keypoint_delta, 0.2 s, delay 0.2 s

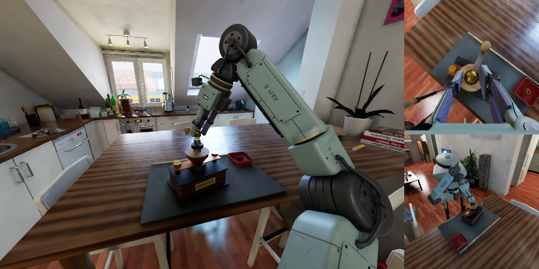R -14 127 421, -39 88 28, 59 1 81, 35. Base. Head 13 19. Camera 352, 0 32 95, 100 0 0

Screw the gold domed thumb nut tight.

R512500539513499416442499437 B500500500
